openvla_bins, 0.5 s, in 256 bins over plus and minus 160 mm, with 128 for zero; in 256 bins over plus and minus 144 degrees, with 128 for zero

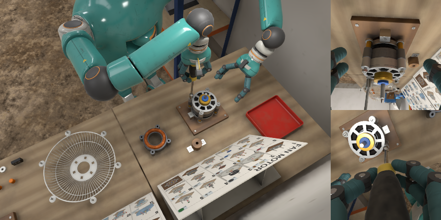R 96 -116 834, 3 46 89, -99 11 -2, 15, tips 0 -17 145, 12 15 146, -12 16 146. L 246 -90 951, -48 64 60, 48 77 -43, 105, tips 0 61 146, 12 -60 147, -12 -61 147. Base. Camera 930, -3 -47 -88

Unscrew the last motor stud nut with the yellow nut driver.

128 125 123 128 131 133 1 128 128 128 128 128 128 128 128 128 128 128 128 128 128 128 213 128 128 128 128 128 128 128 128 128 128 128 128
